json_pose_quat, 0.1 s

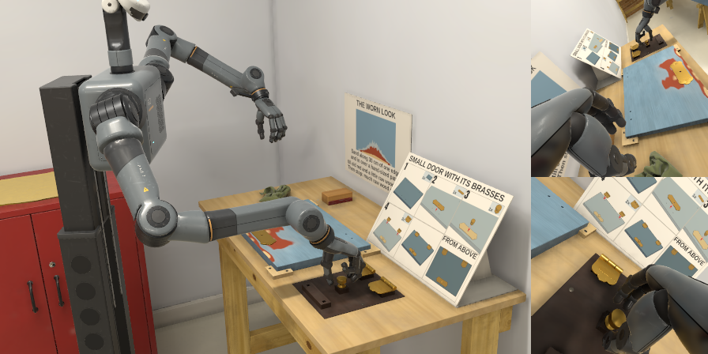R 624 -267 43, 0 0 -100, 92 39 0, 42, tips 17 17 124, 26 76 124, 6 76 124, -13 40 67. L 429 392 246, -6 -5 -100, -69 73 0, 41, tips 17 -18 123, 26 -75 125, 6 -75 125, -15 -75 121. Camera 499 -1639 803, -4 94 -33, 100 2 -5
{"right": {"position": [0.624, -0.267, 0.043], "rotation": [0.002, 0.551, 0.835, 0.001], "gripper": 0.042, "thumb": [0.017, 0.017, 0.124], "index": [0.026, 0.076, 0.124], "middle": [0.006, 0.076, 0.124], "ring": [-0.013, 0.040, 0.067]}, "left": {"position": [0.429, 0.392, 0.246], "rotation": [0.037, 0.370, -0.928, 0.012], "gripper": 0.041, "thumb": [0.017, -0.018, 0.123], "index": [0.026, -0.075, 0.125], "middle": [0.006, -0.075, 0.125], "ring": [-0.015, -0.075, 0.121]}}

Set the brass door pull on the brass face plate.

{"right": {"gripper": 0.035, "thumb": [0.017, 0.024, 0.124], "index": [0.026, 0.071, 0.124], "middle": [0.006, 0.071, 0.124]}, "left": {"position": [0.429, 0.391, 0.245], "gripper": 0.040}}
